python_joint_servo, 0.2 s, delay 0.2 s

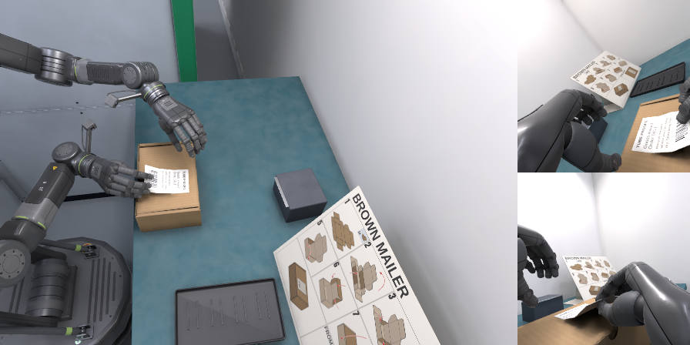R joints 22 -2 -71 81 -78 -106 131, 444 -11 961, 93 -17 -33, 10 -75 66, 5, tips 14 49 122, 21 56 124, 2 82 123, -12 83 123, -26 85 109. L joints 38 27 -37 92 73 -44 -30, 546 32 1007, 29 -44 -85, -46 71 -53, 60, tips 15 -9 124, 21 -84 125, 4 -84 125, -12 -84 122, -28 -87 109. Torso joints 385. Base. Camera 549 -560 1671, 20 58 -79, 97 -21 9
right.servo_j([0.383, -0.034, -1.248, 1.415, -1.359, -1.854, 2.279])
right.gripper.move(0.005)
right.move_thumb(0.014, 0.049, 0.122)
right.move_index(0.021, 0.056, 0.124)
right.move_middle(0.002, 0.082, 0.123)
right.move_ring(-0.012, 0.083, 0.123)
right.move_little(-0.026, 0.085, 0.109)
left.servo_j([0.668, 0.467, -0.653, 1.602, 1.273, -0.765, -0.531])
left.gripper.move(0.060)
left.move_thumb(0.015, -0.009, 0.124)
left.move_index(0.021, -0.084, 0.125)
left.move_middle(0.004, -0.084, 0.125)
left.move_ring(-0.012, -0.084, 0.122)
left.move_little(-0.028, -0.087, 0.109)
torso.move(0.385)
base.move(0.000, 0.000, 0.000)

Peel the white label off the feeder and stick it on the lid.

right.servo_j([0.383, -0.036, -1.248, 1.413, -1.360, -1.855, 2.279])
right.gripper.move(0.000)
right.move_thumb(0.021, 0.060, 0.117)
right.move_index(0.020, 0.043, 0.119)
left.servo_j([0.652, 0.323, -0.733, 1.556, 1.072, -0.697, -0.423])
left.gripper.move(0.061)
left.move_ring(-0.012, -0.085, 0.122)
left.move_little(-0.027, -0.086, 0.109)
